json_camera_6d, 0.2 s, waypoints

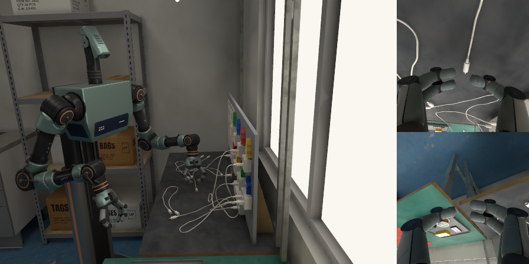R -319 364 1140, 37 92 9, 43 -26 87, 22, tips 0 -20 130, 12 19 130, -12 19 131. L -19 279 1579, 7 100 1, 98 -7 18, 22, tips 0 20 129, 12 -19 130, -12 -19 130. Base. Camera 740, -3 -96 -27
{"right": {"position": [-0.319, 0.364, 1.140], "rotation": [-0.825, 0.280, 0.491, 0.428, -0.257, 0.866], "gripper": 0.022, "thumb": [0.000, -0.020, 0.130], "index": [0.012, 0.019, 0.130], "middle": [-0.012, 0.019, 0.131]}, "left": {"position": [-0.019, 0.279, 1.579], "rotation": [-0.178, 0.000, 0.984, 0.981, -0.075, 0.177], "gripper": 0.022, "thumb": [0.000, 0.020, 0.129], "index": [0.012, -0.019, 0.130], "middle": [-0.012, -0.019, 0.130]}, "base": [0.000, 0.000, 0.000]}

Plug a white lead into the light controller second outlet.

{"right": {"position": [-0.320, 0.364, 1.139], "rotation": [-0.824, 0.282, 0.492, 0.428, -0.258, 0.866], "gripper": 0.022, "thumb": [0.000, -0.020, 0.130], "index": [0.012, 0.019, 0.131], "middle": [-0.012, 0.019, 0.131]}, "left": {"position": [-0.014, 0.278, 1.579], "rotation": [-0.163, -0.003, 0.987, 0.984, -0.075, 0.163], "gripper": 0.023, "thumb": [0.000, 0.020, 0.129], "index": [0.012, -0.019, 0.130], "middle": [-0.012, -0.019, 0.130]}, "base": [0.000, 0.000, 0.000]}
